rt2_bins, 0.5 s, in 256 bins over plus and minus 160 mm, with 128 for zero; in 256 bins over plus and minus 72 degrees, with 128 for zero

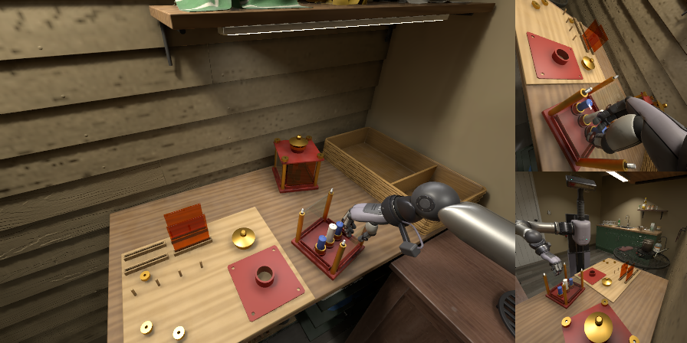R 487 -254 120, 4 -4 -100, 65 76 0, 13, tips 12 27 104, 18 53 106, 4 52 106, -11 53 103. Base. Camera 137 -4 594, 79 -2 -61, -2 -100 0

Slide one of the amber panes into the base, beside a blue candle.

0 127 127 153 128 128 128 213 128 128 128 128 128 128 128 128 128 128 128 128 128 128 128
